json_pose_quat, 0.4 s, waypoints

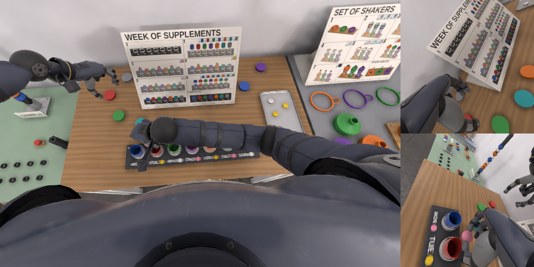R 314 165 82, 0 -1 -100, 49 87 -1, 11, tips 17 28 107, 18 64 108, 6 45 66, -10 41 58, -22 41 53. L 520 300 153, 0 0 -100, -77 64 0, 58, tips 15 -10 124, 24 -83 126, 6 -83 125, -10 -40 66, -21 -39 60. Base. Head -6 69. Camera 106 -5 674, 36 -4 -93, -10 -100 0
{"right": {"position": [0.314, 0.165, 0.082], "rotation": [0.002, 0.252, 0.968, -0.004], "gripper": 0.011, "thumb": [0.017, 0.028, 0.107], "index": [0.018, 0.064, 0.108], "middle": [0.006, 0.045, 0.066], "ring": [-0.010, 0.041, 0.058], "little": [-0.022, 0.041, 0.053]}, "left": {"position": [0.520, 0.300, 0.153], "rotation": [0.001, 0.422, -0.907, 0.000], "gripper": 0.058, "thumb": [0.015, -0.010, 0.124], "index": [0.024, -0.083, 0.126], "middle": [0.006, -0.083, 0.125], "ring": [-0.010, -0.040, 0.066], "little": [-0.021, -0.039, 0.060]}, "base": [0.000, 0.000, 0.000], "head": [-0.099, 1.200]}

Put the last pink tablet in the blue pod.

{"right": {"position": [0.309, 0.223, 0.056], "rotation": [0.002, 0.179, 0.984, 0.001], "gripper": 0.008, "thumb": [0.017, 0.030, 0.106], "index": [0.018, 0.061, 0.107], "little": [-0.021, 0.041, 0.053]}, "left": {"little": [-0.021, -0.040, 0.059]}, "head": [-0.098, 1.199]}
